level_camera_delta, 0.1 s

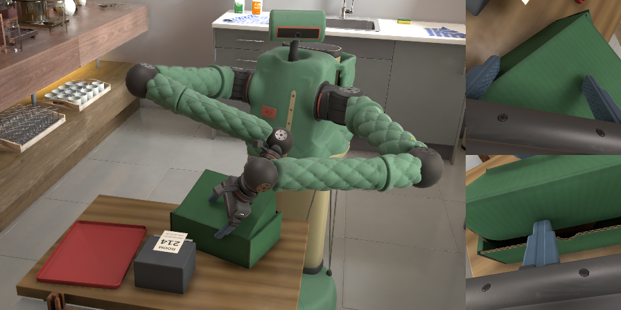R 75 770 1426, -43 56 -71, -85 0 52, 0. L -24 771 1305, -53 78 32, -18 -47 86, 107. Base. Camera 884, 1 41 91, 100 -3 0

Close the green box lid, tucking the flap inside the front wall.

R502503504 L500508501501500499499 B500500500
